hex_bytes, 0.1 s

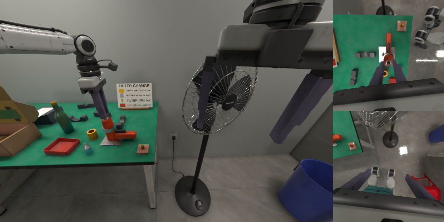R 142 143 178, 0 100 0, 95 0 -32, 128. L -275 259 419, 0 100 0, 20 0 -98, 30. Base. Camera 421, 0 51 86, 100 0 0

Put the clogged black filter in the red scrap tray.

800800800800800800000800800800800800800FFB800800800
